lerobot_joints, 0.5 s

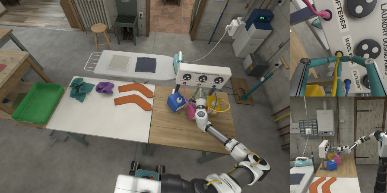R joints 48 60 -80 97 -32 -45 156, 751 -336 239, 98 -8 -19, 8 -71 70, 5, tips 0 -11 199, 8 5 198, -6 4 199. Torso joints 460. Base. Camera 42 0 1151, 53 8 -85, 15 -99 -1
{"j1.pos": 48.3, "j2.pos": 59.8, "j3.pos": -79.6, "j4.pos": 97.2, "j5.pos": -32.5, "j6.pos": -44.8, "j7.pos": 156.1, "grip.pos": 3, "thumb_x.pos": 0.0, "thumb_y.pos": -10.5, "thumb_z.pos": 199.1, "index_x.pos": 7.7, "index_y.pos": 4.8, "index_z.pos": 197.5, "middle_x.pos": -5.5, "middle_y.pos": 4.0, "middle_z.pos": 198.7, "t1.pos": 459.9, "forward.pos": 0.0, "left.pos": 0.0, "turn_left.pos": 0.0}

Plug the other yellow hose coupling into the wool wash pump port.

{"j1.pos": 51.2, "j2.pos": 57.2, "j3.pos": -80.8, "j4.pos": 92.9, "j5.pos": -31.2, "j6.pos": -43.0, "j7.pos": 155.9, "grip.pos": 0, "thumb_x.pos": 0.0, "thumb_y.pos": -4.6, "thumb_z.pos": 197.4, "index_x.pos": 3.0, "index_y.pos": 1.8, "index_z.pos": 196.3, "middle_x.pos": 0.9, "middle_y.pos": -0.8, "middle_z.pos": 196.3, "t1.pos": 459.4, "forward.pos": -0.3, "left.pos": 0.0, "turn_left.pos": 0.0}
